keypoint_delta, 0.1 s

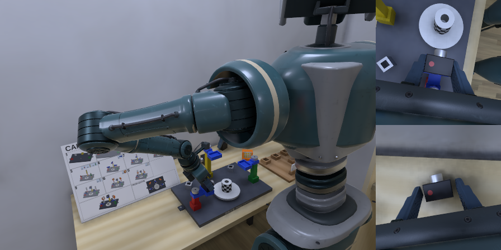R 164 630 1141, -27 92 27, 71 0 70, 60. L 41 557 704, 41 88 22, 46 1 -89, 43. Base. Camera 662, -2 40 92, 100 6 0

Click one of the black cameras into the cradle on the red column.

R499501501501501500501501500 L501513501493502506502502489
